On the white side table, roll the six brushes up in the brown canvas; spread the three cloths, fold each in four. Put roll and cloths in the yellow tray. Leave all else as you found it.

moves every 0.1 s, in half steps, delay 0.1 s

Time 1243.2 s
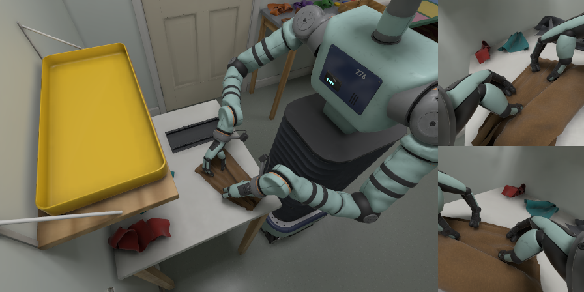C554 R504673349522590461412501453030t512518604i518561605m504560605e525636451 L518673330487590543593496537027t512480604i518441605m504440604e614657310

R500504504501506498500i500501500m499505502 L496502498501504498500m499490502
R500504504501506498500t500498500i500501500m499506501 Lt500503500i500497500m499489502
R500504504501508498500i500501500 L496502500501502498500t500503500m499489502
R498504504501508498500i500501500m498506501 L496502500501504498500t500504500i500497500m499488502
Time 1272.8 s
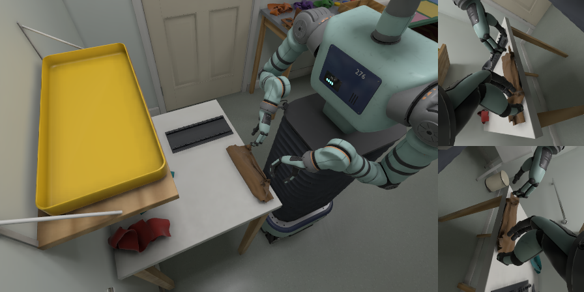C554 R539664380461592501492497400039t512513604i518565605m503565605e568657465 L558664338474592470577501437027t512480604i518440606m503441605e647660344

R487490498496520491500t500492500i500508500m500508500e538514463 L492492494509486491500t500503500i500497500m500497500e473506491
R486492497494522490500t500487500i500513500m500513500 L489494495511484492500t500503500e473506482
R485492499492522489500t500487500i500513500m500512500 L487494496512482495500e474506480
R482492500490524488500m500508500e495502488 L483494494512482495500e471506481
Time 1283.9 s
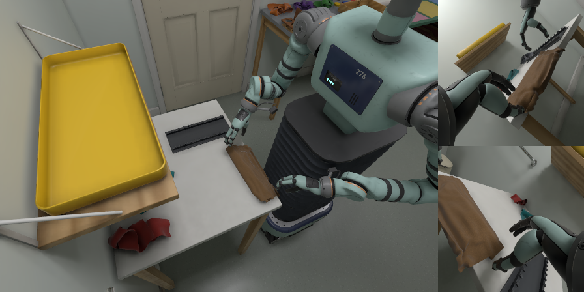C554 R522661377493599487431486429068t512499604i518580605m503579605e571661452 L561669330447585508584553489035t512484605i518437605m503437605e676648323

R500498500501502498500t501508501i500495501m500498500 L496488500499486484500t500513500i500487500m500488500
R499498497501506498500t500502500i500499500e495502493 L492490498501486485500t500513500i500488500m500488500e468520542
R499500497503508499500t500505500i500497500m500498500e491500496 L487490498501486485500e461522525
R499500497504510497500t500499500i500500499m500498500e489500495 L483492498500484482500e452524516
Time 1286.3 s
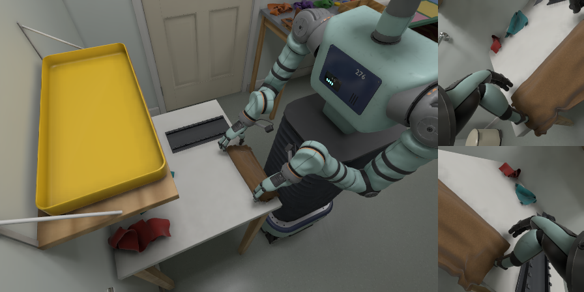C554 R518669374500600500409500459058t513504605i518575606m503575605e562660445 L545669325500600500591500541063t513499605i518423605m503423605e629663333

hold
hold
hold
L503498499
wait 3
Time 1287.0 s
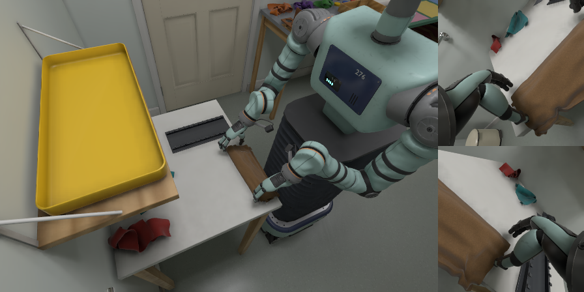C554 R519669374500600500409500459058t513504605i518575606m503575605e562660445 L545669325500600500591500541063t513499605i518423605m503423605e630663332

R502500501 L502500501e500500491
R503504499 L502504501e503500481
R504508497 L501508503e503498477
R503508499 L501508503e504498475
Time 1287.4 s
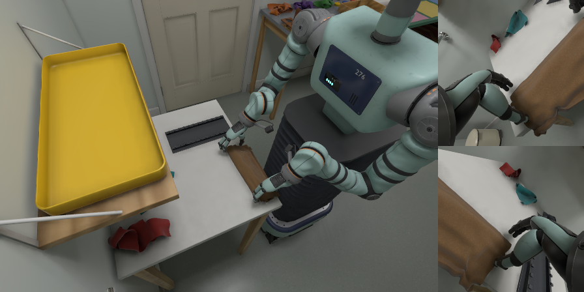C554 R519670373500600500409500459058t513504605i518575606m503575605e562660445 L545670325500600500591500541063t513499605i518423605m503423605e630663330

R503508499 L502508501e503498477
R504510500 L502510501e503498477
R504508500 L501508503e503498477
R503506499 L501506503e500496478
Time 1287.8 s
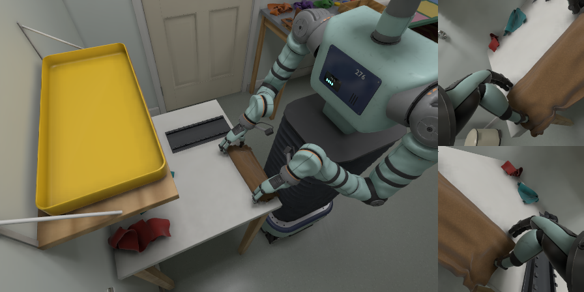C554 R519672373500600500409500459058t513504605i518575606m503575605e562660447 L545673325500600500591500541063t513499605i518423605m503423605e631662325

R503504499 L500504500e500496478
R503502499 L500502500e498496481
L502500501e499498488
Le498500495
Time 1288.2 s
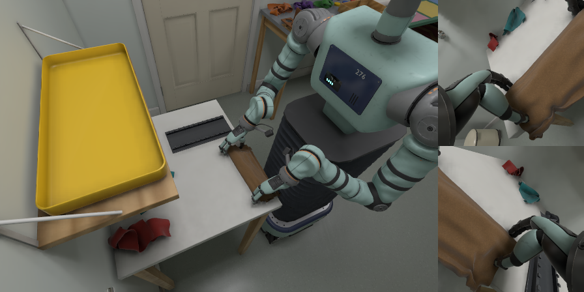C554 R519674373500600500409500459058t513504605i518575606m503575605e562659447 L544674325500600500591500541063t513499605i518423605m503423605e631662321

hold
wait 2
Rt500501500 Lt500499500i500501500
Rt500505500i500497500m500498500 Lt500497500i500504500m500502500e496498489
Rt500501500i500501500m500499500 Lt500499500i500502500
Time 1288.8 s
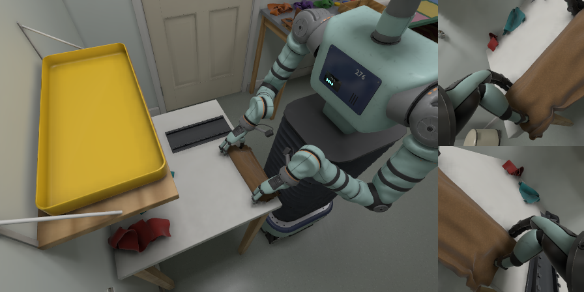C554 R519674373500600500409500459058t513504605i518575606m503575605e562660447 L544674326500600500591500541063t513499605i518424605m503423605e631662320

Rt500505500i500497500m500498500 Li500502500m500501500
Rt500499500i500499500 Lt500495500i500504500m500502500
Ri500499500 Lt500490500i500507500m500504500
Rt500499500 Lt500500499i500501500m500502500
Rt500505500i500498500m500498500 Lt500501500i500501500
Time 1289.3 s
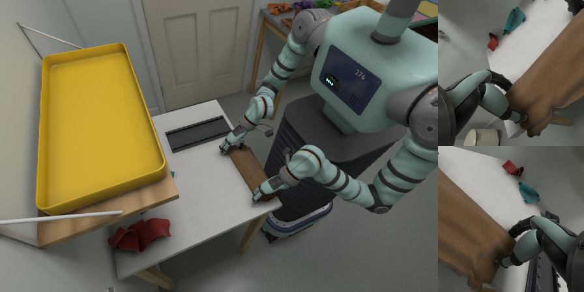C554 R519674373500600500409500459054t513507605i518572606m503573605e562660447 L545674326500600500591500541054t513494605i518429605m503426605e631661319

Rt500501500i500499500 Lt500497500i500504500m500503500
Rt500502500i500499500 Lt500493500i500506500
Rt500506500i500496500m500497500 Lt500489500i500508500m500504500
Rt500499500i500501500m500499500 Lt500491499i500507499m500504499
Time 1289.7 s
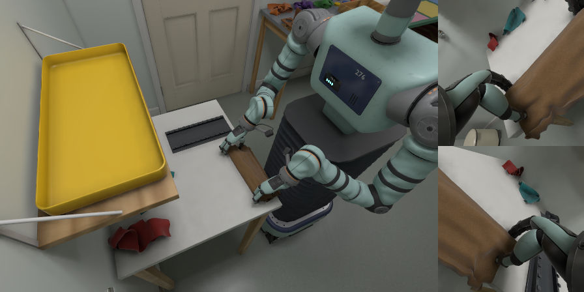C554 R519674373500600500409500459050t513508605i518571606m503572605e562660447 L545674326500600500591500541048t513491605i518433605m503429605e631661319

Rt500504500i500498500m500498500 Lm500504499
Rt500499500 Li500503500m500505500
R502498501i500500499 Lt501500500m500503500
Rt500504500i500497500m500498500 Lt500503501i500497501m500500501
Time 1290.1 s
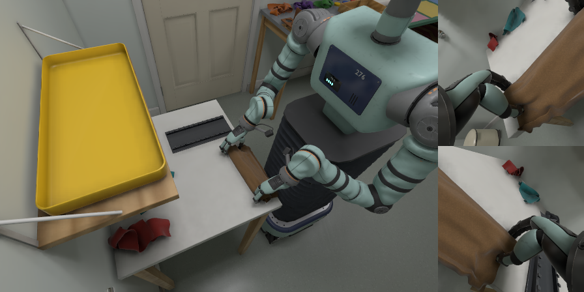C554 R519674373500600500409500459046t513511605i518570606m503570605e562660447 L544674326500600500591500541034t513483604i517440604m503434605e631661319

Rt500501500i500498500m500498500 Lt500506500i500493500m500497500
Rt500502500m500499500 Lt500506500i500492500
Rt500506499i500495500m500497500 Lt500505500i500495500
Rt501510498i500493499m500496499
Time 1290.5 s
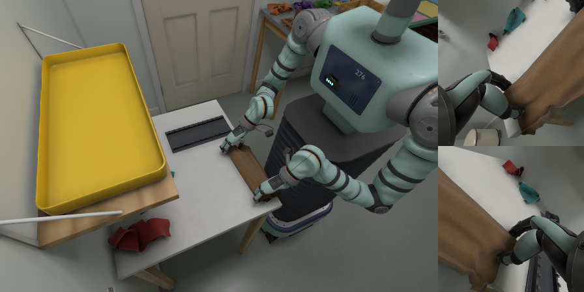C554 R519674373500600500409500459043t513512605i518568605m504568605e562660447 L545674326500600500591500541041t513487604i518434605m503433605e631661319

Rt501511498i500493499m500495499 Lt500499500i500502500m500502500
Rt500509499i500494499m500495499 Lt500495500m500501500
Rt500503500i500497500 Lt500491500i500505500m500502500
Lt500487499i500507500m500503500
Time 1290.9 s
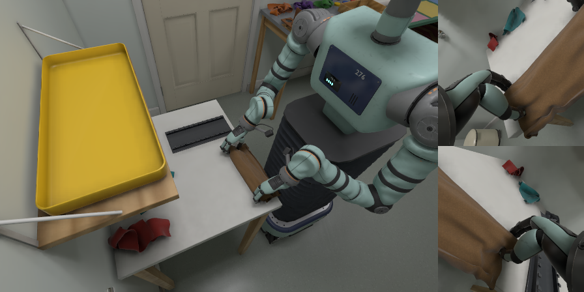C554 R519674373500600500409500459027t513523603i518560605m504563605e562660447 L545674326500600500591500541042t513488604i518434605m503433605e631661319

Rt500498500i500500501 Lt501489498i500507499
Rt500496501i500502501m500500501 L500498500t501491498i500506499m500505499
Ri500501500m500499501 Lt500493498i500505499m500505499
Rt500496501 Lt500496500
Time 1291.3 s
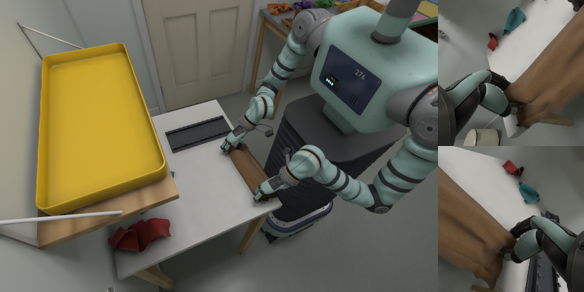C554 R519674373500600500409500459026t513522603i518560605m504561604e562660447 L544674326500600500591500541025t514476603i517441604m503437605e631661319

Rt500500501i500498500m500498500 Lt500497500i500503500m500503500
Rt500502500m500499500 Lt500497500i500503500m500503500
Rt500507499i500496500m500499500
R502498501500502500500t501512497i500493498m500497499 L502496501501500498500t500500501i500501500
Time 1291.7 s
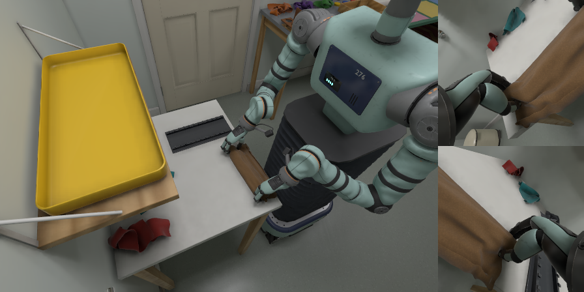C554 R519674373500600500409500459027t513520605i518559605m504560605e562660447 L544674325500600500591500541016t514472603i517445604m503441604e631661319

Ri500493498m500496499 Lt500499500i500501500m500502500
R502498501500500500500 Li500502500
Ri500497500 Lt500499500i500501500
R502496501t500503500m500498500 Lt500496499i500503499m500502500
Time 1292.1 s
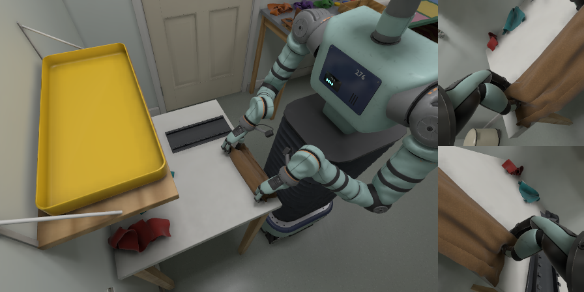C554 R520674373500600500409500460012t514530602i518552604m504556604e562660447 L544674325501600500591499541014t514471603i517446604m503444604e631662319

Ri500498500 L500498500t500495499i500504499m500502500
Rt500503500i500497500m500498500 Lm500502500
Rt500503499i500497499m500497499 Lt500496499i500503500m500502500
Rt500503499i500497499 Li500503500m500502500
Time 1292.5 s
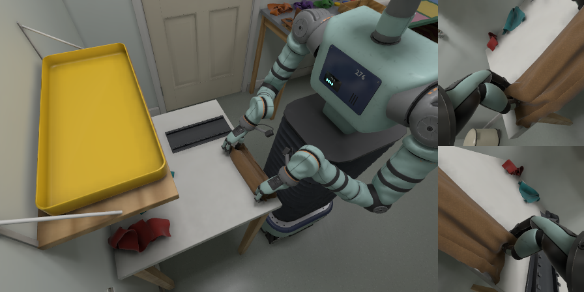C554 R520674373500600500409500459008t514532602i518551604m504555604e562660447 L544674325501600500591499541008t514468602i517449604m503446604e631662319

Rt500503499i500497499m500498500 Lt500497499m500502500
Lt500497499i500503499m500502500
Lm500502500
Rm500499500 Lt500497499i500503499
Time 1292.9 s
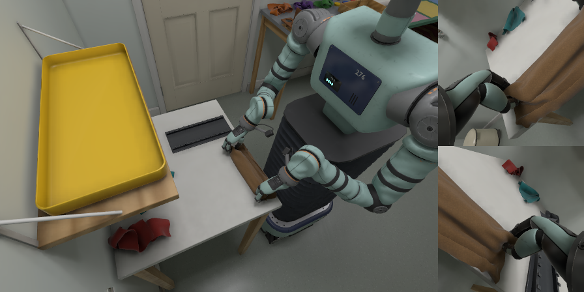C554 R520674373500600500409500459004t514534602i518549604m504552604e562660447 L544674325501600500591499541004t514466602i517451604m503448604e631662319

Rt500503500i500497500
Rm500499500 Lm500501500
Rm500499500
Rt500504499i500496499m500498500 Lt500497500
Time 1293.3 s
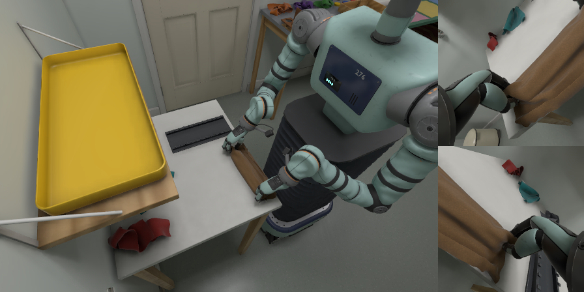C554 R520674373500600500409500459003t514534602i518549604m504551604e562660447 L544674325501600500591499541003t513465602i518452604m503449604e631662319

Rt500505499m500497500
Ri499495498 Lm500501500
Rt500505498 Lt500496499i500503500m500502500
R502498501t500506498m500497499
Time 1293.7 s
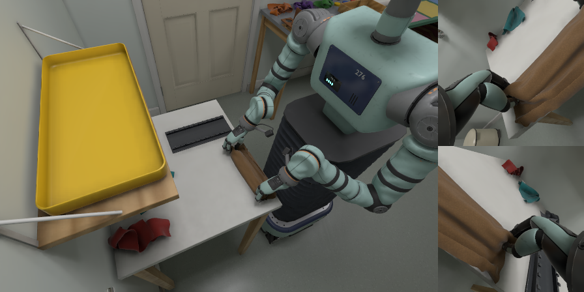C554 R520674373500600500409500459002t514534603i518549604m504550605e562660447 L544674325501600500591499541002t513465602i518451604m503449604e631662319

Li500504499
Lt501495498i500505498m500502499
Ri500494499
hold
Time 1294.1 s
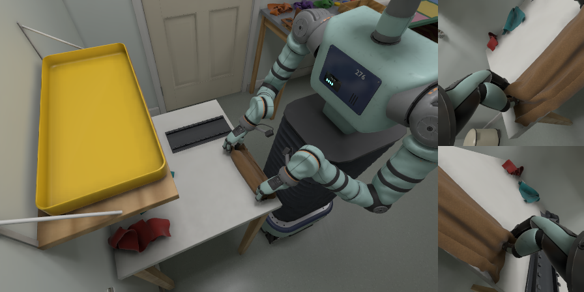C554 R520674373500600500409500459002t513535603i517549604m504550605e562660447 L544674325501600500591499541001t513465602i518452604m503450605e631662319

hold
Ri500494498
Rm500497499
hold
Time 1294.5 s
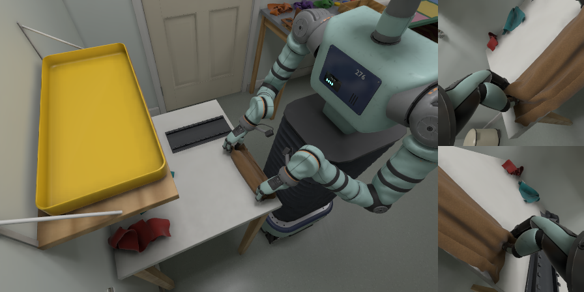C554 R520674373500600500409500459002t513534603i517548605m504550605e562660447 L544674325501600500591499541001t513465602i518452604m503451604e631662319

R502496501 L502496501
R502494501t500507498 L500494500
R502494501 L500492500
R502492501i500494498 L500490500
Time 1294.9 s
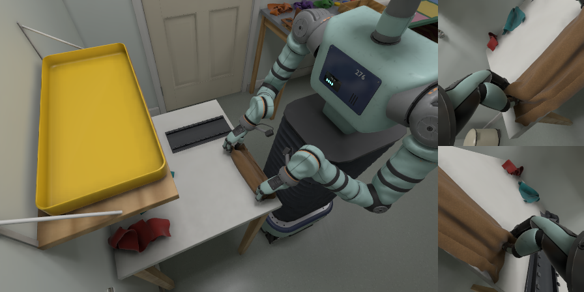C554 R520673373500600500409500459002t513534603i517548605m503549605e562660447 L544674325501600500591499541001t513465602i518452604m503451604e630662319

R502490501m500497499 L500490500
R502490501t501508497 L500490500499500502500e495496488
R500488500 L500490500e495494479
R500488500 L500490500e493496483
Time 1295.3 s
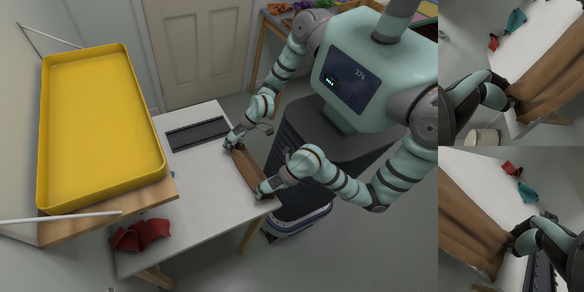C554 R520672373500600500409500459002t513534604i518548605m503549605e563660446 L544672325500600500591500541000t513464602i518452604m503451604e629661319

R502490501 L500488500e492496485
R500488500 L498486499e492498489
R499484502 L498486499499500502500
R499482502499500502500 L498484499
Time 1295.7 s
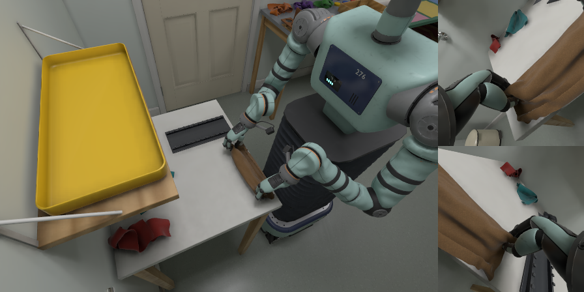C554 R519670373500600500409500459002t513534603i518548605m503549605e563660445 L543670325500600500591500541000t513464602i518452604m503451604e628660316

R498482499498500504500 L496480498498500504500
R498480499497500505500 L496478498497500505500
R498478499497500505500 L496478498497500505500
R498478499497500505500 L495478497497500505500
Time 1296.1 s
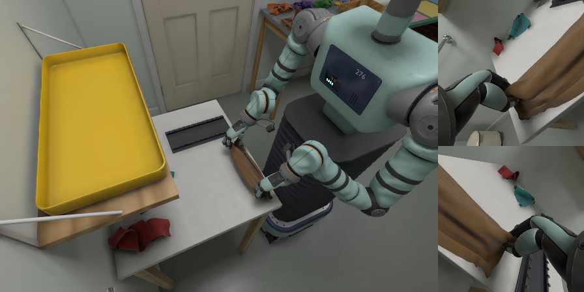C554 R519667373498600499409497459002t514534603i518548605m503549605e562660444 L542666324497600499591503541000t513464602i518452604m503451604e626660316

R498480499499500506500 L495478497497500505500
R498482499499500506500 L496482500
R498482499498500504500 L497484501498500504500
R498486499498500504500 L498486499
